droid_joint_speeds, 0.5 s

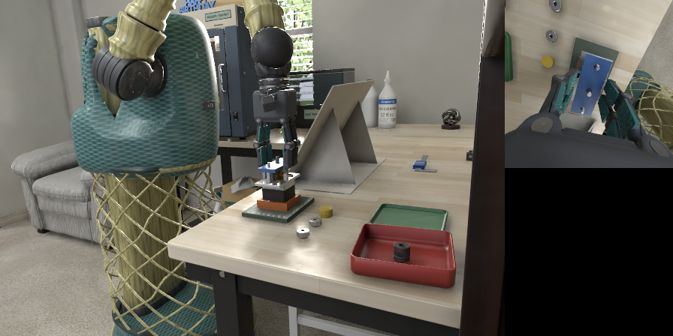R joints 150 -12 -15 130 -141 28 -130, 560 -279 879, 0 0 -100, -100 4 0, 48. Torso joints 545. Camera 902 -1020 1054, -47 85 -23, 88 47 -6

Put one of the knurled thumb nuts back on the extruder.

[0.05, -0.05, -0.11, -0.14, -0.09, 0.23, 0.05, 0.57, 0.000]
